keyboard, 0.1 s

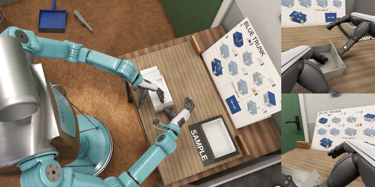R 174 1145 327, -12 64 76, 91 -24 34, 96, tips 17 -11 123, 21 102 125, 4 106 125. L 55 1173 340, 7 74 -67, -92 -22 -33, 96, tips 15 12 123, 21 -106 124, 6 -107 126. Base. Camera 1220, 0 95 32, 100 0 0

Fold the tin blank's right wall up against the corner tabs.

R> a2 r4 w5 k1 thumb -1 0 0
